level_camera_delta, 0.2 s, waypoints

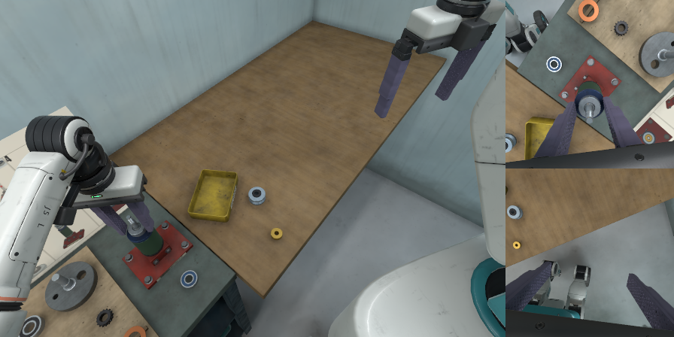R 290 342 428, 0 100 0, 95 0 31, 128. L -276 508 264, 0 100 0, -99 0 -11, 46. Base. Camera 658, -4 78 63, 100 6 0

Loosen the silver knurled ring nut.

R500500500 L500500500500553500500 B500500500
